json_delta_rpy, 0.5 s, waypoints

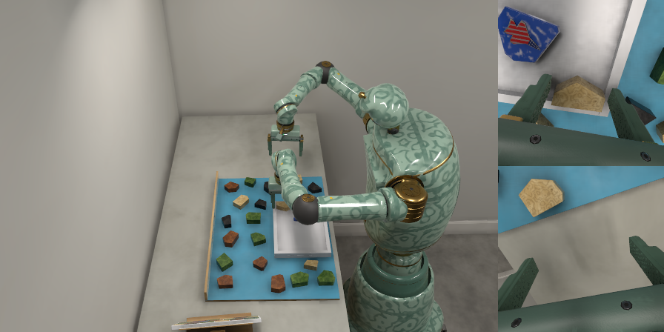R 447 -252 105, -1 0 -100, 100 -9 -1, 110. L 461 -2 48, -1 0 -100, 100 -6 -1, 69. Base. Camera 518 1443 1379, 4 -78 -62, -100 -2 -4

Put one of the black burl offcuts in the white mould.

{"right": {"position": {"x": 0.3, "y": 0.1, "z": 0.6}, "rotation": {"roll": 0.1, "pitch": 0.0, "yaw": 0.6}}, "left": {"position": {"x": 1.3, "y": -0.4, "z": 19.1}, "rotation": {"roll": 0.0, "pitch": -0.1, "yaw": 0.0}, "grip": 0.57}, "base": {"forward": 0.1, "left": 0.0, "turn_left": 0.0}}
